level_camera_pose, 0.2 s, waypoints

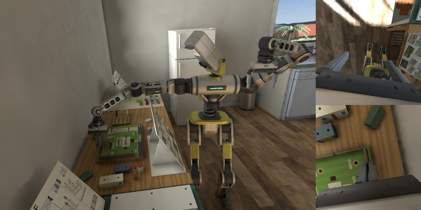R -404 666 989, -2 94 -34, -99 -6 -10, 5. L 512 316 939, 0 100 0, -100 0 7, 110. Base. Camera 1540, -2 39 92, 100 5 0
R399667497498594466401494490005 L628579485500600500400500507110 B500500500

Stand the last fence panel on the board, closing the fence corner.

R399670497498594466401494490000
